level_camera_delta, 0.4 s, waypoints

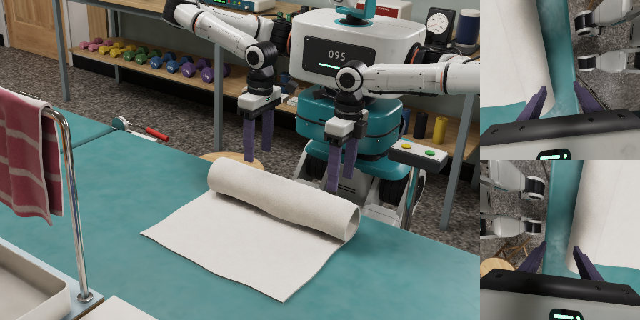R 62 668 1393, 0 100 0, -59 0 -81, 69. L 256 670 1252, 0 100 0, 59 0 81, 69. Base. Camera 775, 1 45 90, 100 -2 0

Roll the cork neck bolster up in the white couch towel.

R516493521500500500500 L515493521500500500500 B500500500
